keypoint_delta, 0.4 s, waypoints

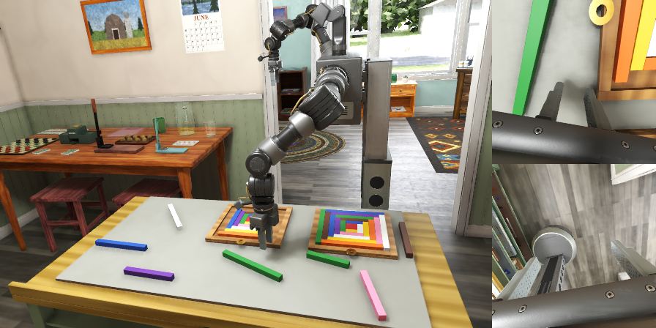R 144 276 2027, 1 100 0, 28 0 96, 110. L 14 648 984, 1 100 -1, 52 0 85, 33. Base. Camera 711, -3 35 94, 100 8 0

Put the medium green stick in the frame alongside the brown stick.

R507498498498499500498499500 L504498499498501500498501500 B411500502
